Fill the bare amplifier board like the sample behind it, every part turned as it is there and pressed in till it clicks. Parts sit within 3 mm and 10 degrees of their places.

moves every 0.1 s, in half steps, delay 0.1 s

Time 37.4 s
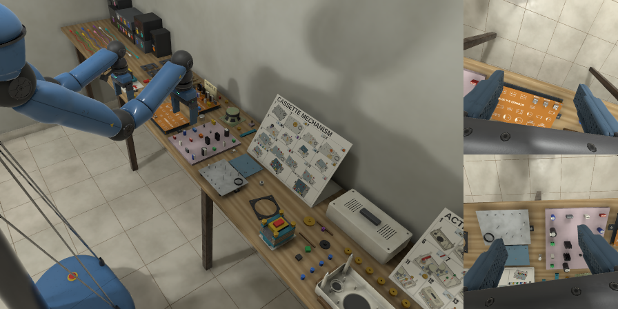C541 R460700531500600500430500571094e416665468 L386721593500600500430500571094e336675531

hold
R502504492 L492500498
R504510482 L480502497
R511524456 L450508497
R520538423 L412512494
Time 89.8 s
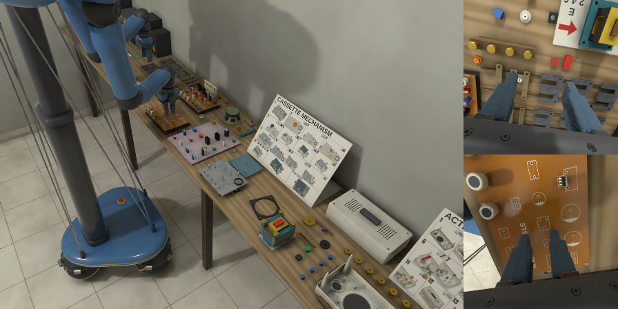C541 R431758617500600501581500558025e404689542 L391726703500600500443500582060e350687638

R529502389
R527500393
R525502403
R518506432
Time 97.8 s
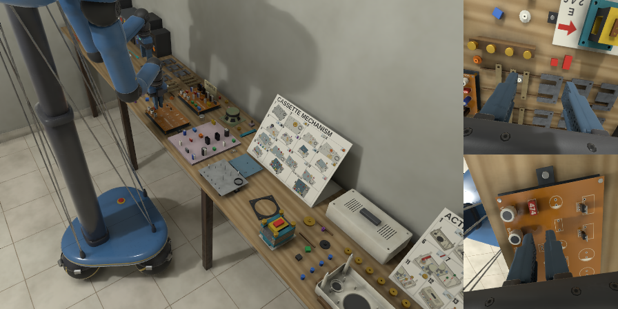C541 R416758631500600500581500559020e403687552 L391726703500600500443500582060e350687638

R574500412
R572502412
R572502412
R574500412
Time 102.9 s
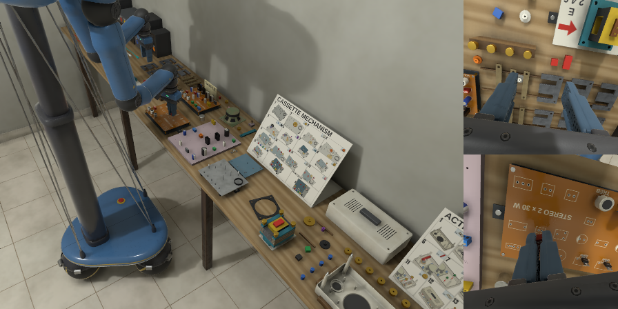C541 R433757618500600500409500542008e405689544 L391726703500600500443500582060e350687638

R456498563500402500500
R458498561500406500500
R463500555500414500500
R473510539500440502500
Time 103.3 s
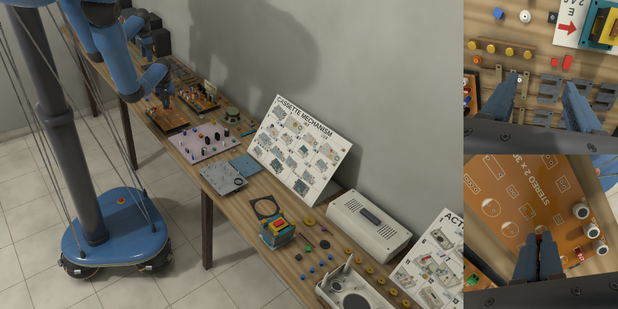C541 R422756634501600500408500462008e405686558 L391726703500600500443500582060e350687638

R485518522502466502500
R494522506502486500500
R498520500
R500512498
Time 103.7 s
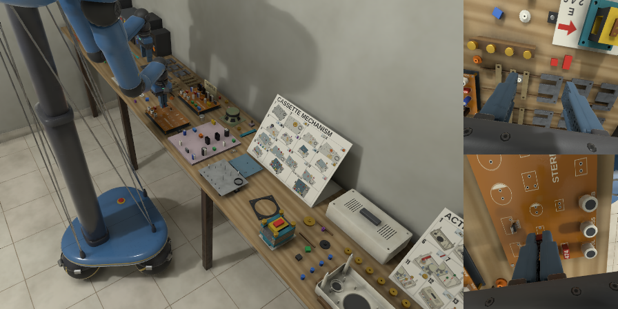C541 R419761638500600500419500442008e405685561 L391726703500600500443500582060e350687638

R500502500500500500500
R500500500
hold
hold
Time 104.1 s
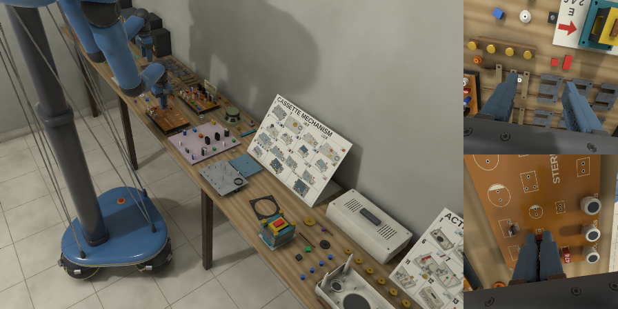C541 R419762638500600500419500441008e405685561 L391726703500600500443500582060e350687638

R500504500
R500508500
R500510500
R500512500
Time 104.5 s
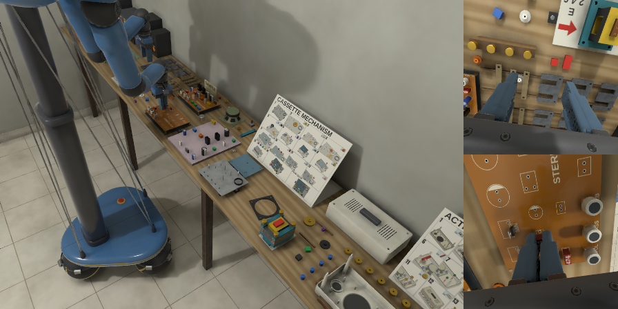C541 R419763638500600500419500442008e405684562 L391726703500600500443500582060e350687638

R500512500
R500512500
R500514498
R500514498
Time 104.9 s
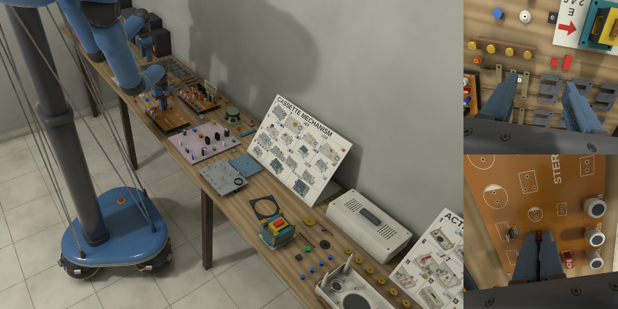C541 R419765638500600500419500441008e405684563 L391726703500600500443500582060e350687638

hold
hold
hold
R500508498
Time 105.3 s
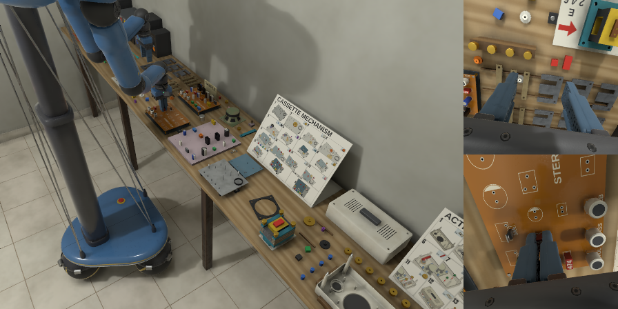C541 R419765638500600500419500441008e405684563 L391726703500600500443500582060e350687638

R500502498500500500510
R500500498500500500508
hold
hold
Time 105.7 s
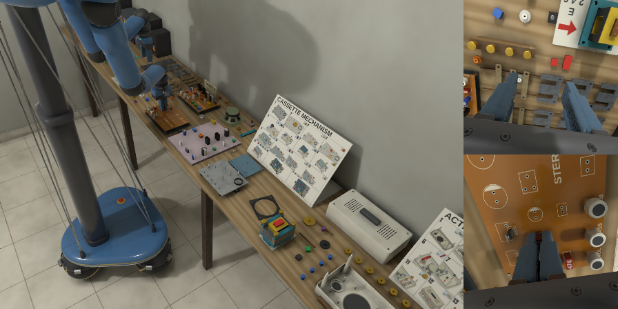C541 R419765638500600500419500441013e405684562 L391726703500600500443500582060e350687638

hold
hold
R500498500
R500494500
R500486500
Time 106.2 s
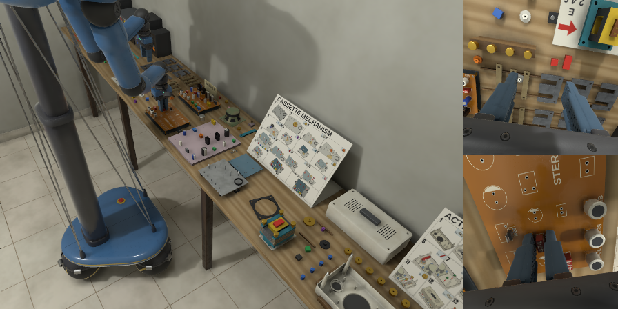C541 R419765638500600500419500441016e405684562 L391726703500600500443500582060e350687638

R500474500
R502466498
R510470494
R522482485500500500512
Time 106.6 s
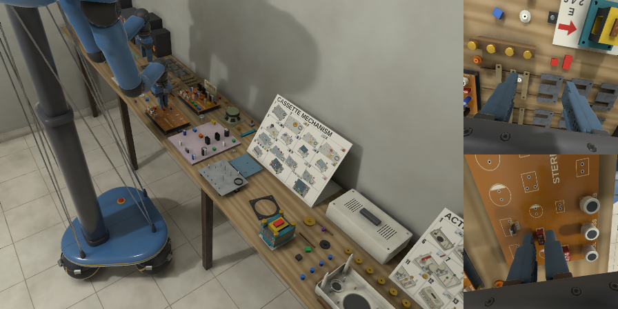C541 R419760638500600500419500441016e405685561 L391726703500600500443500582060e350687638

R551492467
R579498452
R594500440
R598500437
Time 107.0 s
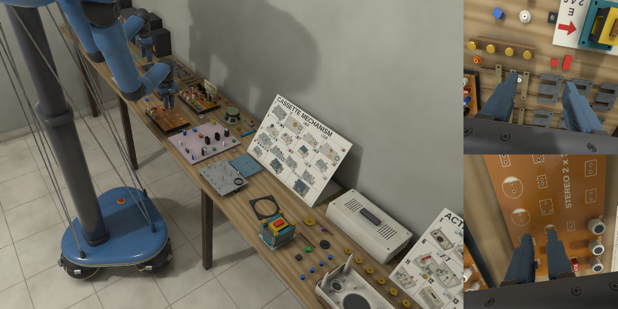C541 R430757631500600500419500441027e407686555 L391726703500600500443500582060e350687638

R598500437
R598500437
R600500439
R600500439
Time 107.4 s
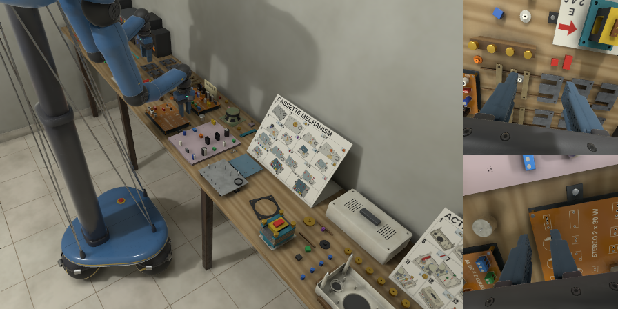C541 R452757617500600500419500441028e411687549 L391726703500600500443500582060e350687638

R602500439
R602500437
R602500437
R600500439
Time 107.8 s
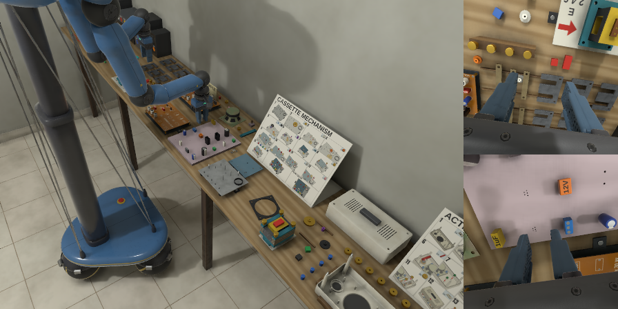C541 R474757603500600500419500441028e417687548 L391726703500600500443500582060e350687638

R600500439
R600498439
R596498441
R588500444
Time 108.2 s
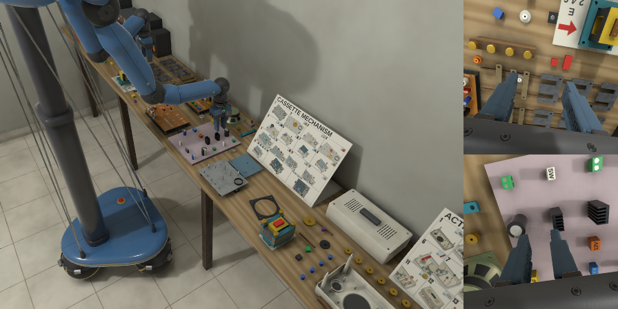C541 R496757589500600500419500441028e429683548 L391726703500600500443500582060e350687638

R561506462
R533512479
R512516492
R502514500
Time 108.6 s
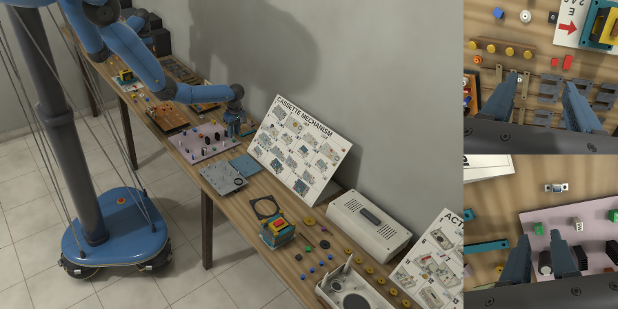C541 R511759580500600500419500442028e441678549 L391726703500600500443500582060e350687638

R498508500
hold
hold
R500504500
